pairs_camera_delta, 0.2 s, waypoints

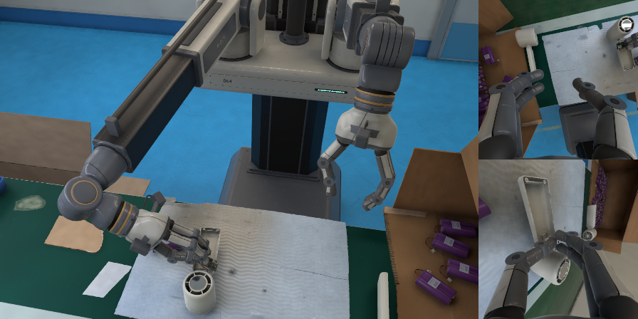R -71 182 813, 82 47 31, 55 -53 -64, 0, tips 0 -12 145, 12 3 147, -12 4 146. L 188 58 724, -13 93 34, -91 -25 34, 45, tips 0 31 145, 12 -30 146, -12 -30 146. Camera 1503, -1 -73 -68

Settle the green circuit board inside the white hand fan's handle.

R: position x=+0 y=+0 z=+2 rotation rx=-0.8 ry=+1.2 rz=-2.0 thumb thumb_x=+0 thumb_y=+3 thumb_z=-2 index index_x=+0 index_y=-4 index_z=-1 middle middle_x=+0 middle_y=-1 middle_z=-1 | L: position x=+0 y=+0 z=+0 grip=+1 thumb thumb_x=+0 thumb_y=+0 thumb_z=+0 index index_x=+0 index_y=-1 index_z=+0 middle middle_x=+0 middle_y=-1 middle_z=+0
